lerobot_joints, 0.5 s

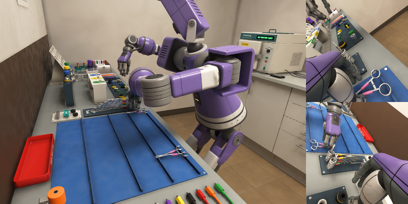R joints -46 64 90 115 116 -81 -44, 298 -436 167, 0 0 -100, 71 70 0, 28, tips 15 25 125, 24 68 125, 6 68 125, -10 40 66. L joints 110 11 -98 115 68 -49 21, 314 -164 40, 0 0 -100, 0 100 0, 31, tips 15 -24 125, 24 -70 126, 6 -70 126, -10 -40 66. Torso joints 426. Base. Camera 620 762 462, -37 -85 -37, -92 39 3
{"right_j1.pos": -46.0, "right_j2.pos": 64.2, "right_j3.pos": 90.5, "right_j4.pos": 114.7, "right_j5.pos": 115.9, "right_j6.pos": -81.3, "right_j7.pos": -43.7, "right_grip.pos": 29, "right_thumb_x.pos": 14.8, "right_thumb_y.pos": 24.9, "right_thumb_z.pos": 124.5, "right_index_x.pos": 23.6, "right_index_y.pos": 68.4, "right_index_z.pos": 125.2, "right_middle_x.pos": 6.0, "right_middle_y.pos": 67.8, "right_middle_z.pos": 125.3, "right_ring_x.pos": -10.0, "right_ring_y.pos": 40.3, "right_ring_z.pos": 66.0, "left_j1.pos": 110.4, "left_j2.pos": 11.1, "left_j3.pos": -98.1, "left_j4.pos": 115.5, "left_j5.pos": 68.1, "left_j6.pos": -48.8, "left_j7.pos": 20.6, "left_grip.pos": 33, "left_thumb_x.pos": 15.1, "left_thumb_y.pos": -23.6, "left_thumb_z.pos": 124.8, "left_index_x.pos": 23.9, "left_index_y.pos": -69.6, "left_index_z.pos": 125.5, "left_middle_x.pos": 6.3, "left_middle_y.pos": -70.4, "left_middle_z.pos": 125.6, "left_ring_x.pos": -10.0, "left_ring_y.pos": -40.3, "left_ring_z.pos": 66.0, "t1.pos": 426.3, "forward.pos": 0.0, "left.pos": 0.0, "turn_left.pos": 0.0}

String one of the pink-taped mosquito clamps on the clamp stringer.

{"right_j1.pos": -46.0, "right_j2.pos": 64.2, "right_j3.pos": 90.5, "right_j4.pos": 114.7, "right_j5.pos": 115.8, "right_j6.pos": -81.3, "right_j7.pos": -43.6, "right_grip.pos": 29, "right_thumb_x.pos": 14.8, "right_thumb_y.pos": 24.7, "right_thumb_z.pos": 124.3, "right_index_x.pos": 23.7, "right_index_y.pos": 67.9, "right_index_z.pos": 125.4, "right_middle_x.pos": 6.0, "right_middle_y.pos": 68.0, "right_middle_z.pos": 125.4, "right_ring_x.pos": -10.0, "right_ring_y.pos": 40.3, "right_ring_z.pos": 66.3, "left_j1.pos": 108.7, "left_j2.pos": 11.1, "left_j3.pos": -99.4, "left_j4.pos": 114.9, "left_j5.pos": 66.7, "left_j6.pos": -48.0, "left_j7.pos": 19.8, "left_grip.pos": 22, "left_thumb_x.pos": 15.1, "left_thumb_y.pos": -29.6, "left_thumb_z.pos": 124.8, "left_index_x.pos": 23.8, "left_index_y.pos": -64.6, "left_index_z.pos": 125.5, "left_middle_x.pos": 6.3, "left_middle_y.pos": -64.4, "left_middle_z.pos": 125.6, "left_ring_x.pos": -10.0, "left_ring_y.pos": -40.6, "left_ring_z.pos": 65.9, "t1.pos": 426.3, "forward.pos": 0.0, "left.pos": 0.2, "turn_left.pos": 0.0}
